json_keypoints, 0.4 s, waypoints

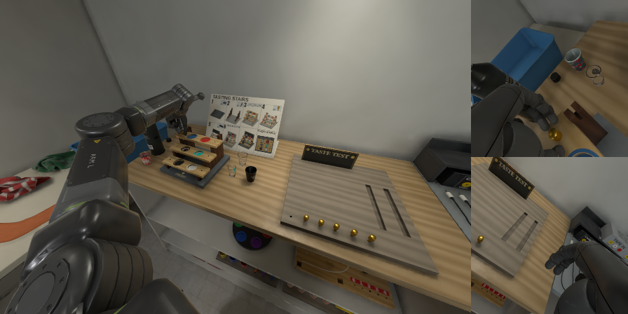R 400 -300 234, 9 2 -100, 96 26 9, 72, tips 15 3 125, 24 90 126, 6 90 125, -10 40 66, -21 39 59. L 484 704 150, 2 1 -100, -9 -100 -1, 27, tips 15 -26 124, 23 -68 125, 6 -67 125, -10 -41 61, -22 -39 55. Base. Head 37 34. Camera 84 54 511, 63 50 -59, 60 -80 -3
{"right": {"points": [389.5, -302.5, 353.2, 355.5, -311.8, 229.5, 444.1, -287.8, 237.8], "thumb": [15.2, 2.9, 124.6], "index": [23.9, 89.9, 125.5], "middle": [6.4, 90.0, 125.5], "ring": [-10.2, 40.5, 65.9], "little": [-21.4, 38.8, 59.3]}, "left": {"points": [480.9, 702.9, 270.4, 481.8, 681.0, 150.1, 485.8, 727.7, 150.7], "thumb": [15.1, -25.6, 123.8], "index": [23.5, -67.8, 125.1], "middle": [5.9, -67.1, 125.1], "ring": [-9.9, -41.2, 61.0], "little": [-21.7, -38.9, 55.0]}, "base": [0.0, 0.0, 0.000], "head": [0.650, 0.600]}

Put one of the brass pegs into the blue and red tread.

{"right": {"points": [389.6, -302.7, 353.2, 355.6, -311.8, 229.5, 444.1, -287.7, 237.7], "thumb": [15.3, 2.9, 124.6], "index": [23.8, 90.1, 125.5], "middle": [6.3, 90.2, 125.5], "ring": [-10.3, 40.6, 65.2], "little": [-21.6, 38.7, 58.7]}, "left": {"points": [481.7, 702.9, 287.6, 482.7, 682.3, 167.3, 486.5, 726.7, 167.9], "thumb": [15.1, -29.4, 123.3], "index": [23.5, -65.3, 124.7], "middle": [5.9, -64.8, 124.6], "ring": [-9.9, -40.4, 65.2], "little": [-20.9, -39.0, 58.4]}, "base": [-0.1, 0.0, 0.000]}
